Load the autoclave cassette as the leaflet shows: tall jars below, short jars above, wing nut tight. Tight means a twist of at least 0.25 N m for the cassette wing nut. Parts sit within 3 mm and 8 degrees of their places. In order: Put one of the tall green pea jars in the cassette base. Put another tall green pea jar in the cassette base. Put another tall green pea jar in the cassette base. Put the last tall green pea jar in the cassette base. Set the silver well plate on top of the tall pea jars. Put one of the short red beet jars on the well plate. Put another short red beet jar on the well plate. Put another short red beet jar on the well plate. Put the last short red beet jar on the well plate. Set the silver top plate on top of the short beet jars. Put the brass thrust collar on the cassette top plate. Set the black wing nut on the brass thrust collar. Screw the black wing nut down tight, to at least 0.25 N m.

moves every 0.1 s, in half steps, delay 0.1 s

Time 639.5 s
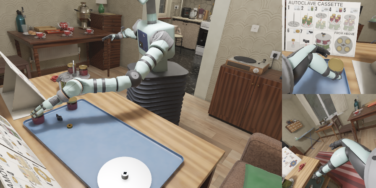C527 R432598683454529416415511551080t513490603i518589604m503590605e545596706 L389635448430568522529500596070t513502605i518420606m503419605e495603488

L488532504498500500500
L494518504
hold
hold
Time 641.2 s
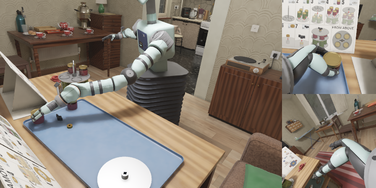C527 R432598683454529416415511551080t513490603i518589604m503590605e545596706 L385641449430568521529500596048t513491605i518430605m503430605e490602491

L510438510500504500500t502479497e524492472
L516436526500510500500
L526444546500518502500
L538456566502526502500
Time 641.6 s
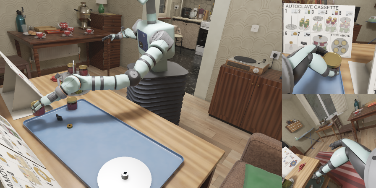C527 R432598683454529416415511551080t513490603i518589604m503590605e545596706 L387629452431569523532501595048t513491604i517431606m503431605e496602486

L544466580502530500500
L548472586500532500500
L550476590500534500500
L550476592502536500500e548490474
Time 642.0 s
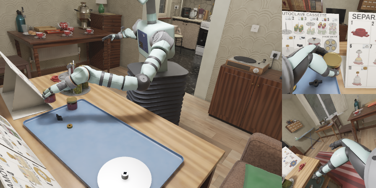C527 R432598683454529416415511551080t513490603i518589604m503590605e545596706 L396620468437568536550501586048t513492605i517431606m503431606e509605481

L548476590502536500500
L548476590502534500500
L544478590502534500500
L532480590502536500500
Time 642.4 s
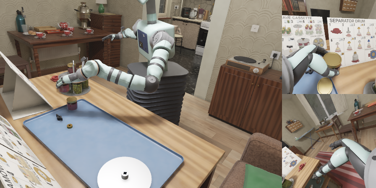C527 R432598683454529416415511551080t513490603i518589604m503590605e545596706 L407615488447568551570501571048t513492605i517431606m503431606e519604477

L510484590502536500500
L484488588502536500500
L462494586502536498500
L444498584500534500500
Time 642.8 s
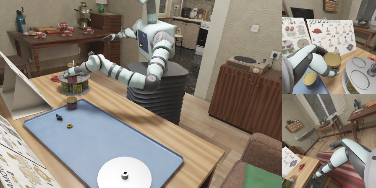C527 R432598683454529416415511551080t513490603i518589604m503590605e545596706 L408611510464568564588500548048t513492605i517431606m503431606e512602478

L434498582500534502500
L432498582502534500500
L438502576500530500500
L448506564500524502500
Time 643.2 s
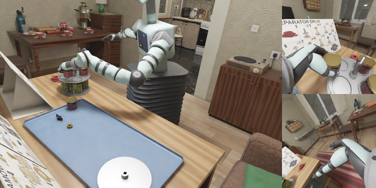C527 R432598683454529416415511551080t513490603i518589604m503590605e545596706 L396611526480568571596500527048t513492605i517431606m503431606e498601484

L462510546500518502500
L478514528500512502500
L490512514
hold
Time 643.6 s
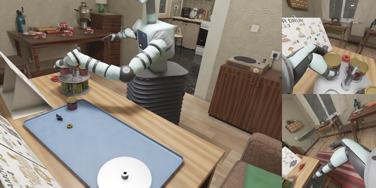C527 R432598683454529416415511551080t513490603i518589604m503590605e545596706 L388613537491568573599500513048t513492605i517431606m503431606e487599493

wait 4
L502500498
hold
hold
hold
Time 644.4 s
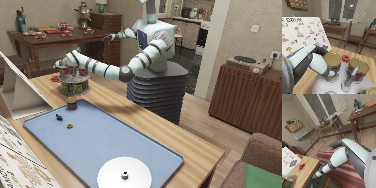C527 R432598683454529416415511551080t513490603i518589604m503590605e545596706 L387614538490568573599501512048t513492605i517431606m503431606e486600494

L504506500
L504512500
L502516500
L502518500500500502500
L504518500
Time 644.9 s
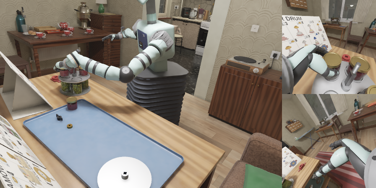C527 R432598683454529416415511551080t513490603i518589604m503590605e545596706 L387617538490568573599501512048t513492605i517431606m503431606e487601495

L504514500
hold
hold
hold
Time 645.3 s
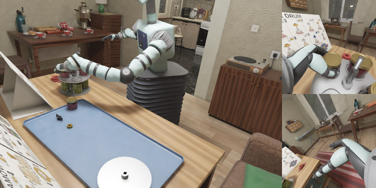C527 R432598683454529416415511551080t513490603i518589604m503590605e545596706 L388619538490568573599502513049t513492605i517431606m503431605e487602495

L502502500t500488499i500507499m500504499
Lt499500500i500501500m500501500
Lt500501500i500499500m500499500
Lt500502500i500498500m500498500
Lt500501500i500498500m500497500
Lt500502500i500497500m500497500
Lt500508500i500492500m500492500
Li500491500m500491500
hold
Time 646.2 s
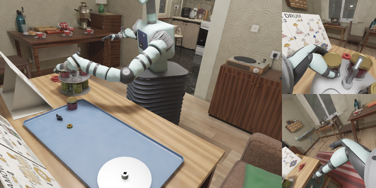C527 R432598683454529416415511551080t513490603i518589604m503590605e545596706 L388619538490568573599501512062t513499605i517424606m503424606e487602495

Lt500502500
hold
hold
L502486494
L504472488
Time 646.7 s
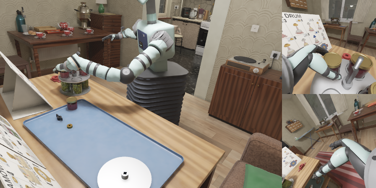C527 R432598683454529416415511551080t513490603i518589604m503590605e545596706 L388619538490568573599501513070t513502605i517420606m503419606e487602495

L508470478500494500500
L512476468500488500500
L516488456500480500500
L518500446500474500500
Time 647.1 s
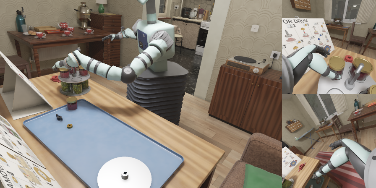C527 R432598683454529416415511551080t513490603i518589604m503590605e545596706 L389613532485568572598501519070t513502605i517420606m503419606e489600491

L522510442500470500500
L524518440500466500500
L528522440500466500500e546520482
L532522444500466500500
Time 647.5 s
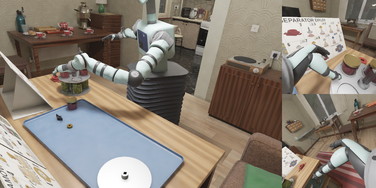C527 R432598683454529416415511551080t513490603i518589604m503590605e545596706 L393615519469568566591501542070t513502605i517420606m503419606e498602485

L536522446500464498500
L540524448500464498500
L544524452498466500500
L546522454498466500500
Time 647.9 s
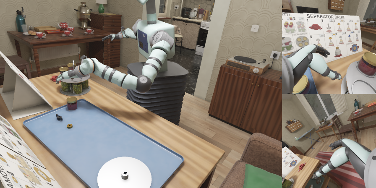C527 R432598683454529416415511551080t513490603i518589604m503590605e545596706 L400620507453569555576501565070t513502605i517420606m503419606e509607483

L546522452500464498500
L546524452500464498500
L546524454500466500500
L546524454500466500500
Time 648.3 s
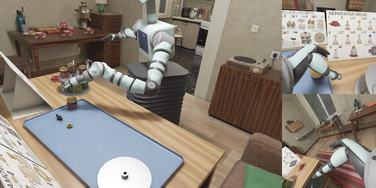C527 R432598683454529416415511551080t513490603i518589604m503590605e545596706 L410624496440569541557500582070t513502605i517420606m503419606e520613484

L544524456500466498500
L538522462500470498500
L530518468500476498500
L524514476500482498500
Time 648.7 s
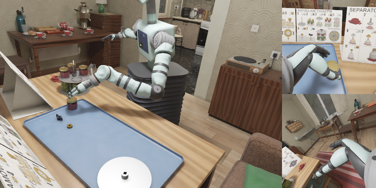C527 R432598683454529416415511551080t513490603i518589604m503590605e545596706 L419628486433569526536500593070t513502605i517420606m503419606e528619487

L514508488498490500500
L504504498498496500500
hold
L502502500
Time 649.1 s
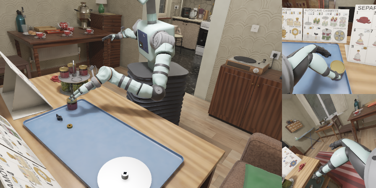C527 R432598683454529416415511551080t513490603i518589604m503590605e545596706 L421630483431570521529500596070t513502605i517420606m503419606e530621489

L500504500
L494520502
L486536506
L480548508e486506512
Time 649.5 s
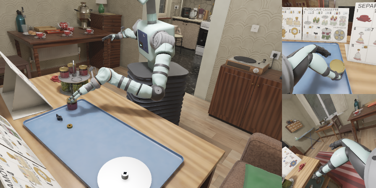C527 R432598683454529416415511551080t513490603i518589604m503590605e545596706 L420632483431570521529500596070t513502605i517420606m503419606e529621489

L480548508e484506510
L484538506
L490526504
L496514502
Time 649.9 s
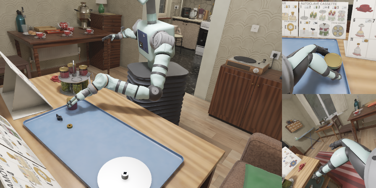C527 R432598683454529416415511551080t513490603i518589604m503590605e545596706 L415641485432570521529500596070t513502605i517420606m503419606e526623492

hold
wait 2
Lt500495500i500504500m501505500
Lt500489500i500510500m501511500
Lt500489500i500510500m500511500
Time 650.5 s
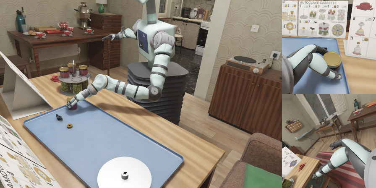C527 R432598683454529416415511551080t513490603i518589604m503590605e545596706 L415642485431570521529500596069t513502605i517420606m503420606e526624493

Lt500489500i501510500m500512500
Lt500490500i501510500m500506500
Lt500498500i500500499m500501500
Lt500490499i499503499m500503498
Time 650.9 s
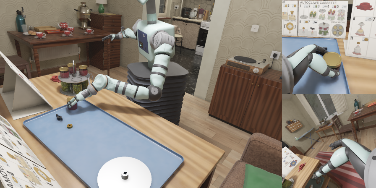C527 R432598683454529416415511551080t513490603i518589604m503590605e545596706 L415642485431570521529500596050t513493605i518431606m503430606e526624493

Lt501481498i499508499m500506498
L502496500t501479497i500511499m500508498
L502490500t501478497i500513499m500510499
L502476502
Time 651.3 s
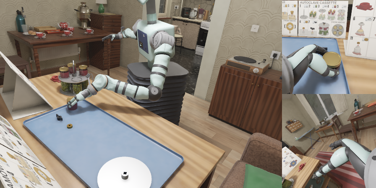C527 R432598683454529416415511551080t513490603i518589604m503590605e545596706 L415642485432570521529500596049t513491605i517431605m503429605e526624493

L502460508502502502500
L502446518502506500500
L502436528500510500500e486482484
L502428540500512500500e482480482
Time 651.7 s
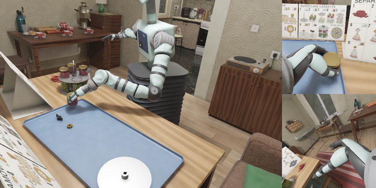C527 R432598683454529416415511551080t513490603i518589604m503590605e545596706 L415634487432570523531499595048t512491605i518432605m503429605e525623492

L502428552500516500500e476482486
L498432562500520502500e470484492
L494442568500522500500
L490456574500524500500
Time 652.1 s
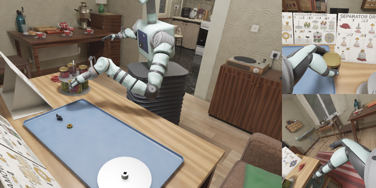C527 R432598683454529416415511551080t513490603i518589604m503590605e545596706 L415618498435569530542500591048t512491605i518432605m503429605e520619489

L486470580500528500500
L484484584500530500500
L482496586500528500500e462492510
L482504580502526502500
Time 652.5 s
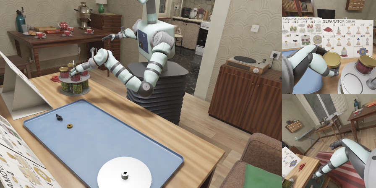C527 R432598683454529416415511551080t513490603i518589604m503590605e545596706 L412611516442570542559500581048t512491605i518432605m503429605e512618491

L484508564502522502500
L490510546500516500500
L496512526500510500500
L500510512
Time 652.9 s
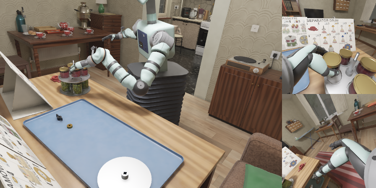C527 R432598683454529416415511551080t513490603i518589604m503590605e545596706 L408613531450570551571500570048t512491605i518432605m503429605e507618494

L502506504
hold
Lt503478496
hold
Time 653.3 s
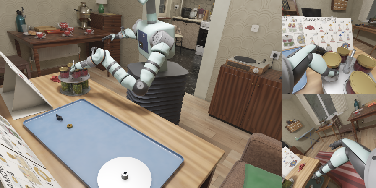C527 R432598683454529416415511551080t513490603i518589604m503590605e545596706 L408614533450569552573500569048t512491605i518432605m503429605e507619495

L502504500
L502510500
L502516500498500500500
L502520500t501479497i499513498m501510498
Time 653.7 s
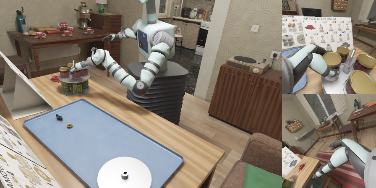C527 R432598683454529416415511551080t513490603i518589604m503590605e545596706 L408615533450569552573500569048t514491604i518431605m503429605e507619495

L502520500
L502516500
L502510500
hold
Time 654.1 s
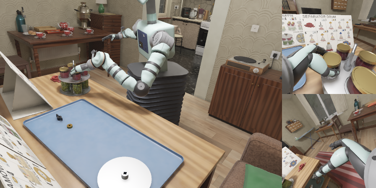C527 R432598683454529416415511551080t513490603i518589604m503590605e545596706 L408619533451570552573501569048t514492604i517432605m503430605e508620496

L502502498
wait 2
Lt500489499i500506499m500505499
Lt500499500i499500500m500501500
Lt500501500i500499500m500499500
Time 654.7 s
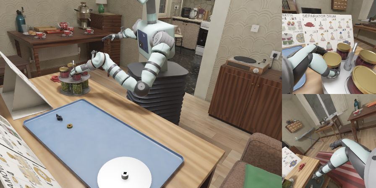C527 R432598683454529416415511551080t513490603i518589604m503590605e545596706 L408619533450570552573501569050t514493604i517431605m503430605e509620496

Lt500501500i500498500m500498500
Lt500501500i500498500m500497500
Lt500502500i500497500m500497500
Lt500508500i500492500m500492500
Lt500508500i500491500m500492500
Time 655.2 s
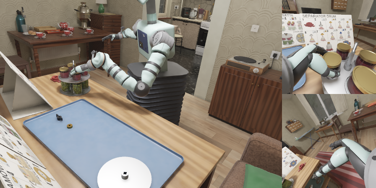C527 R432598683454529416415511551080t513490603i518589604m503590605e545596706 L408619533450570552573501569055t513495605i517428605m503426605e509620496

Li501493500m500494500
L502502500t499502500
hold
Li500499500
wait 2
L504484496
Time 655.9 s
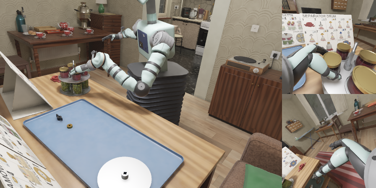C527 R432598683454529416415511551080t513490603i518589604m503590605e545596706 L408619533450570552573501569070t513502605i518420605m503419605e509620496

L508466492
L514452486
L518444480500496500500
L526454464500490498500e500476474
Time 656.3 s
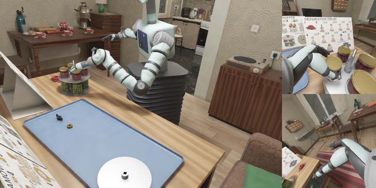C527 R432598683454529416415511551080t513490603i518589604m503590605e545596706 L410611530450570551572501569070t513502605i518419605m503419605e507617493

L534472448498484498500e518482470
L544494432498478500500
L552510418500474500500
L556520412500472500500
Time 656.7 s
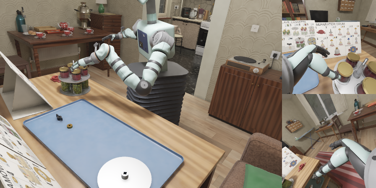C527 R432598683454529416415511551080t513490603i518589604m503590605e545596706 L418606518444571544562501578070t513502605i518419605m503419605e516616487

L556524412500472498500
L556524412500472498500
L556522410498470498500e568496484
L556524410498470498500e566494488
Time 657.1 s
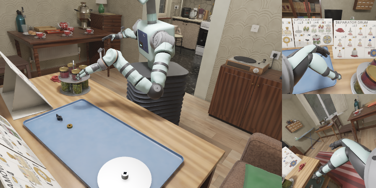C527 R432598683454529416415511551080t513490603i518589604m503590605e545596706 L428610500438571533547500588070t513502605i518419605m503419605e528617485

L556524412498470498500e562496494
L556524412500470500500e558496498
L556524410500470500500e556496500
L556524410498470498500e550494502
